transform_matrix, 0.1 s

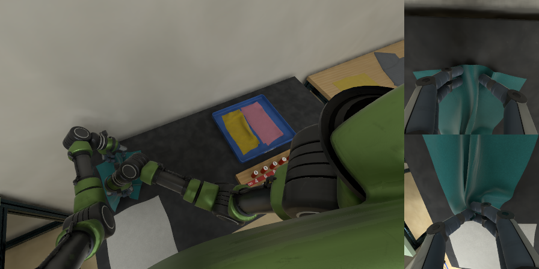R 406 196 53, 2 22 -97, -6 -97 -22, 0, tips 0 -5 143, 12 6 145, -12 6 145. L 602 182 16, 0 2 -100, -7 -100 -2, 27, tips 0 21 144, 12 -23 146, -12 -23 146. Base. Camera 93 -28 861, 45 -22 -86, -43 -90 0
right matrix: 0.998 -0.062 0.015 0.406 -0.064 -0.973 0.222 0.196 0.001 -0.222 -0.975 0.053; gripper: 0.000; thumb: 0.000 -0.005 0.143; index: 0.012 0.006 0.145; middle: -0.012 0.006 0.145
left matrix: 0.998 -0.068 0.004 0.602 -0.068 -0.998 0.015 0.182 0.003 -0.016 -1.000 0.016; gripper: 0.027; thumb: 0.000 0.021 0.144; index: 0.012 -0.023 0.146; middle: -0.012 -0.023 0.146
base: 0.000 0.000 0.000

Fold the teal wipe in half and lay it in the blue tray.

right matrix: 0.998 -0.062 0.015 0.407 -0.064 -0.973 0.222 0.196 0.000 -0.222 -0.975 0.053; thumb: 0.000 0.018 0.127; index: 0.012 -0.014 0.134; middle: -0.012 -0.014 0.134
left matrix: 0.998 -0.068 0.002 0.601 -0.068 -0.998 0.015 0.182 0.001 -0.015 -1.000 0.014; gripper: 0.012; thumb: 0.000 0.010 0.141; index: 0.012 -0.014 0.144; middle: -0.012 -0.013 0.144
